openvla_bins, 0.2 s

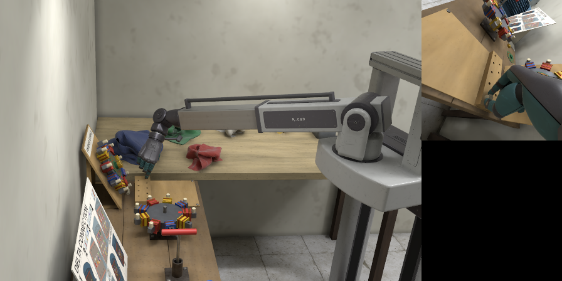R -249 133 2035, -32 85 41, -11 40 -91, 0, tips 15 39 122, 16 61 122, 7 34 80, -8 29 71, -16 30 62. Base. Camera 986, 7 -91 -40

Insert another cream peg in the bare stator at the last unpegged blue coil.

128 123 126 128 128 128 0 128 128 128 128 128 128 128 128 127 128 128 126 128 128 127 128 128 128
